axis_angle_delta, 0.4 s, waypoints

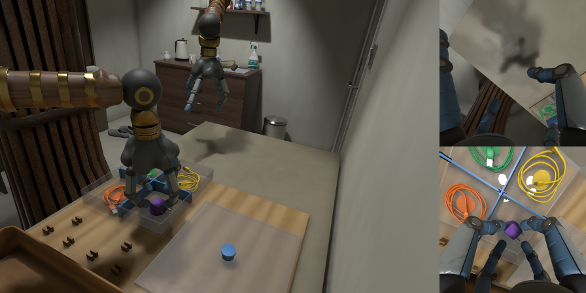R 588 -168 65, -1 11 -99, 98 -21 -3, 55, tips 0 -34 179, 34 0 179, 0 40 180, -34 0 179. L 480 276 176, 0 -1 -100, 100 3 0, 90, tips 0 55 179, 146 0 157, 0 -55 179, -143 0 160. Base. Camera 950 -591 483, -37 81 -45, 89 44 7

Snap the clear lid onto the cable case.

right position: 6.3 -1.2 3.4; rotation: -0.10 -0.06 0.99 17.1; gripper: 5.4; thumb: 0.0 -0.2 0.0; index: 0.3 0.0 0.0; middle: 0.0 -0.3 -0.1; ring: -0.3 0.0 -0.1
left position: 0.0 0.0 0.0; rotation: 0.97 -0.23 0.02 0.1; thumb: 0.0 0.0 0.0; index: 0.0 0.0 0.0; middle: 0.0 0.0 0.0; ring: -0.3 0.0 -0.3
base: 0.0 0.0 0.0
